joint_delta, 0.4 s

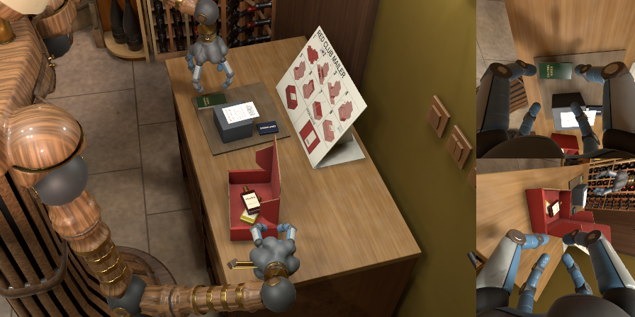R joints 57 9 -31 109 71 -111 -26, 570 -241 959, 21 84 -50, 77 17 61, 45, tips 0 -33 179, 33 0 178, 0 32 179, -33 0 179. L joints 80 84 -108 113 77 -75 -100, 549 473 935, 0 0 -100, 72 70 0, 108, tips 0 64 179, 63 0 179, 0 -64 179, -63 0 179. Torso joints 412. Base. Camera 273 -1051 2329, 15 62 -77, 97 -25 0

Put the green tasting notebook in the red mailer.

R500500500501500499501501t500500500i500500500m500500500r500500500 L497486487488485508494501t500500500i500500500m500500500r499500500 B500500500
